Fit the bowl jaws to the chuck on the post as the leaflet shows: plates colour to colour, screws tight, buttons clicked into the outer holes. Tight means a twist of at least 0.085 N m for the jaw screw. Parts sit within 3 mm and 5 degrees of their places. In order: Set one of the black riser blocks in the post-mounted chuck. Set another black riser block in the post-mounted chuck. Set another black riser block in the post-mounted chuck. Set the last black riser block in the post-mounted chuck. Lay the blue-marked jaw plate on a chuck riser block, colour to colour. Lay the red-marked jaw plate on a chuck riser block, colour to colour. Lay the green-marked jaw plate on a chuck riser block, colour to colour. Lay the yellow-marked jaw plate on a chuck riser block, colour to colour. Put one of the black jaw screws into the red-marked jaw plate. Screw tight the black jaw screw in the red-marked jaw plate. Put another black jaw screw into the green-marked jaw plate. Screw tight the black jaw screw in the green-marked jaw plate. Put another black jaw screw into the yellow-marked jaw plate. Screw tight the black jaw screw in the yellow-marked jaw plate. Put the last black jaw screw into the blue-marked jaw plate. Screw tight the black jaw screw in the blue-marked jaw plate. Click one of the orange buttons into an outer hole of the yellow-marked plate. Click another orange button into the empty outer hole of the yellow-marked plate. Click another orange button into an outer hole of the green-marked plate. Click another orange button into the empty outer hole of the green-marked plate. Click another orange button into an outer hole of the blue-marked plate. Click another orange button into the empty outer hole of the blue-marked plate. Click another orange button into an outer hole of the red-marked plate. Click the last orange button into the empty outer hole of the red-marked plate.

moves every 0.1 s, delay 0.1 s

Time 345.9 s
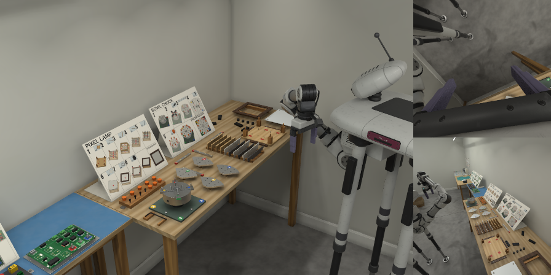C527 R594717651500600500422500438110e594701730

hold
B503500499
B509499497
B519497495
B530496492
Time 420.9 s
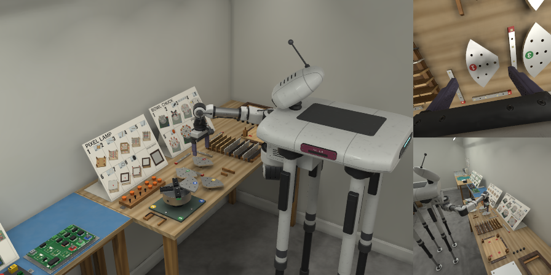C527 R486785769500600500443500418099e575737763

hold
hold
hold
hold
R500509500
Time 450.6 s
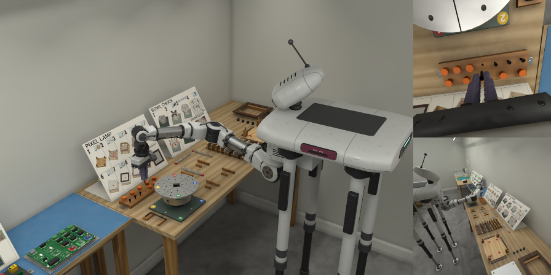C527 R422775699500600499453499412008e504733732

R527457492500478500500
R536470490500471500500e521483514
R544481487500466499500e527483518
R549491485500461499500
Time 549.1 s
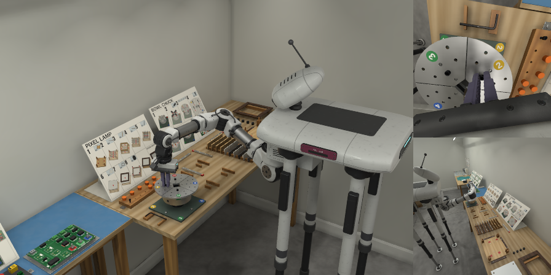C527 R450776675500600500410500545009e514723737

R499499500499563500500e499503501
R499499500500563501500e500501501
R499499500500563501500e500501501
R499499500500563500500e500500500
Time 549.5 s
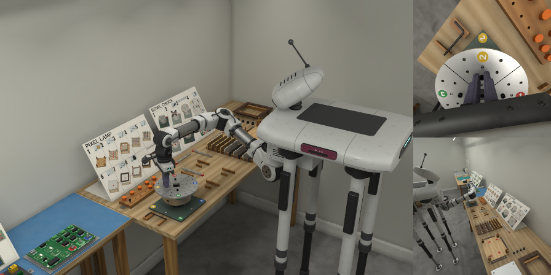C527 R450776675500600500479500598009e514723737

R499499500500563500500e501497499
R499499500500563500500e500501500
R499499500500563501500
R499499500500563501500e499503501
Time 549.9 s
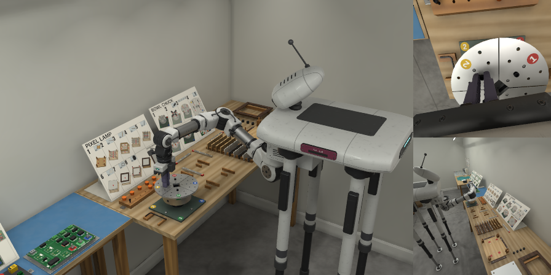C527 R450776675500600500554500584009e514723737

R499499500500563500500
R499499500500563500500e502493498
R499499500500563500500e502495499
R499499500500559500510e501499500
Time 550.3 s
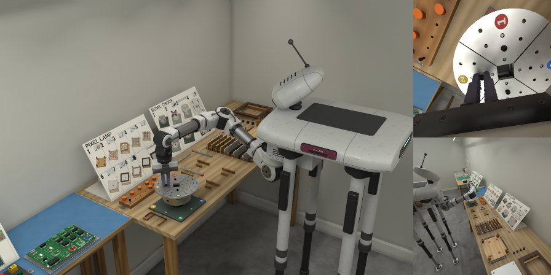C527 R450776674500600500600500499009e514722737

R499499500500538500509
R499499500500516500500
hold
hold
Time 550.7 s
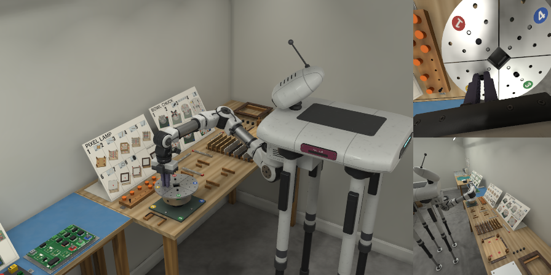C527 R449776674500600500589500455011e514721737

hold
hold
hold
R501500500500475500500
R501500500500450500500
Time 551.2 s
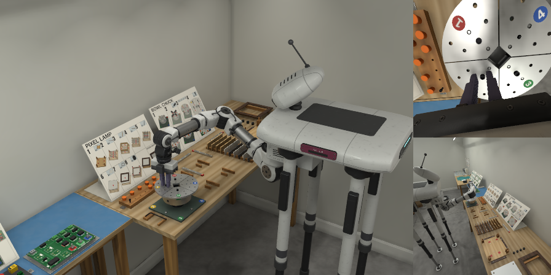C527 R449776675500600500590500457018e514722737

R500500500500438500500e494519504
R500500500500437500500
R500500500500437500500
R500500500500437501500e495518502
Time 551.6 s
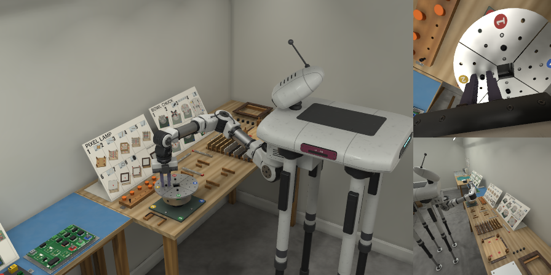C527 R449775675500600499591500542018e512729738

R500501500500437501500
R500501500500437500500
R500500500501437500500e499499499
R500500500501437500500
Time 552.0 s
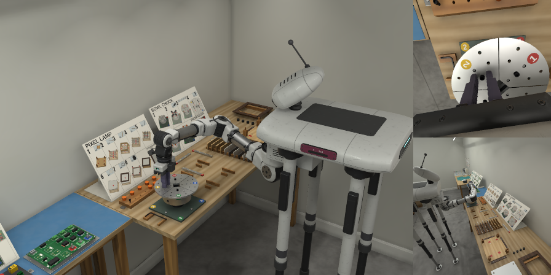C527 R449776675500600499524501597018e510734739

R500500500500437500500e499502500
R500500500500437500500e501497500
R500500500500437500500
R500499500500437500500
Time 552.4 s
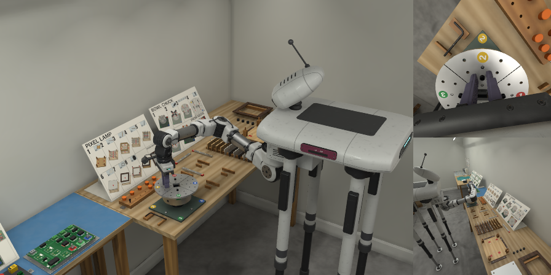C527 R449776675499600500439499580018e511733738

R500500500500437500500e501498500
R500501500500437500500
R500500500500437500500e500500500
R500500500500437500500e501497500
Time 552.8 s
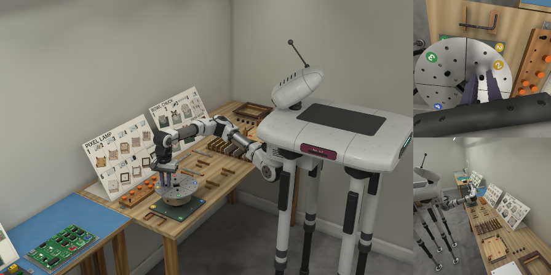C527 R450776674499600500400499502018e510734739

R500500501500437500500
R501500500500437500500
R500500500500437500500e500497499
R499500500500441500483
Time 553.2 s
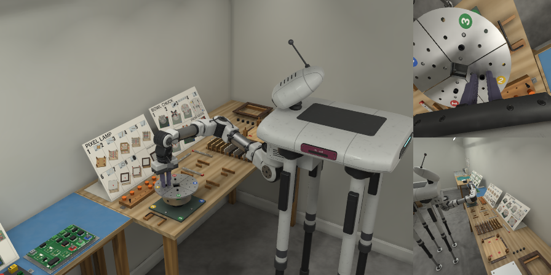C527 R450776675499600499436499423018e511734739

R500499500500462500500
R500500500500484500500
hold
R500500500
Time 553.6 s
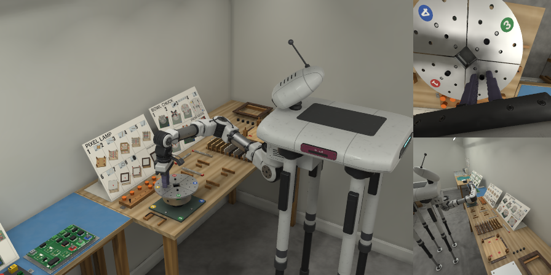C527 R449776675499600500476499403010e510734739

hold
R500500500500505500500
R500500500500525500500
R500500500500548500500
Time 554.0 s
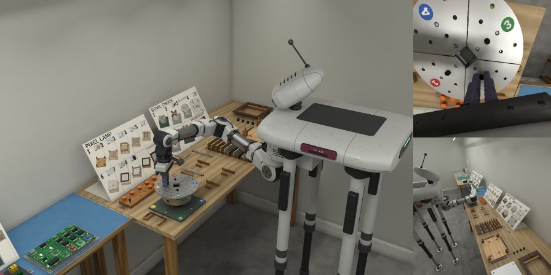C527 R449776675499600500471500404009e511733739

R500500500500560500500
R500500500500562500500e506481498
R500499500500563500500
R500499500500563500500
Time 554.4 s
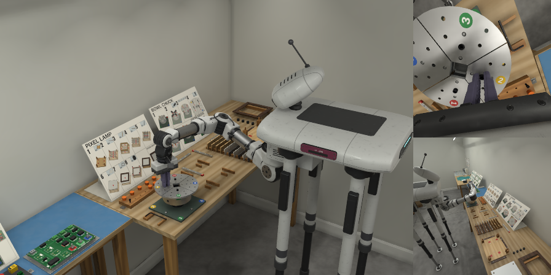C527 R449776675499600500409499458009e513726738

R500499500500563500500
R499499499500563500500e501496499
R499499499500563500500
R499499499499563501500e499503501
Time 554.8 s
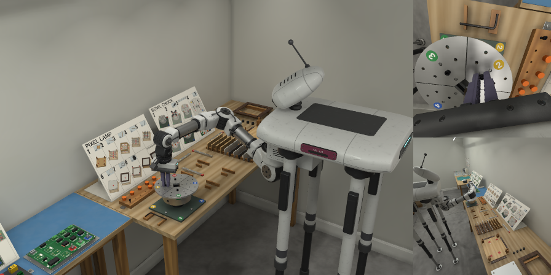C527 R450776675500600500410500545009e514723737

R499499500500563501500e501500501
R499499500500563501500e498506501
R499499500500563500500
R499499500500563500500e499502500
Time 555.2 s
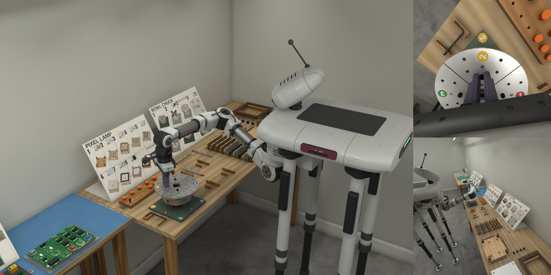C527 R450776675500600500479500598009e514723737

R499499500500563501500e499501500
R498499500500563501500
R499499500500563501500e500499500
R499499501500563500500
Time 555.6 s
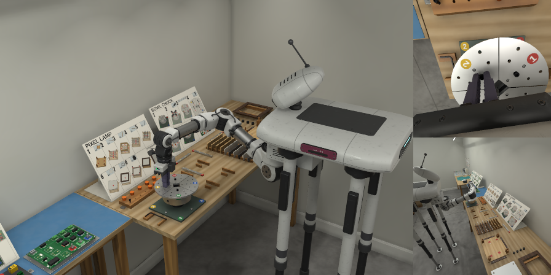C527 R450776674500600500563500578009e514723737

R499499501500563500500e499505501
R499499501500564500500e500501500
R499499501500563500500
R499499501500559500510
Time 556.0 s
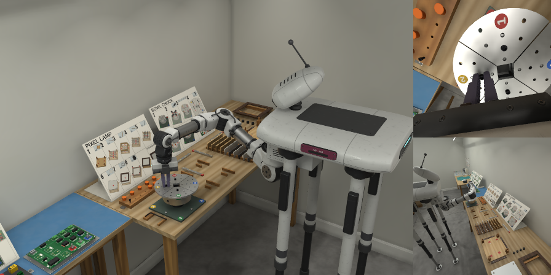C527 R450776674500600499600500499009e514722737

R499498501500538500508
R499498501500516500500
hold
hold
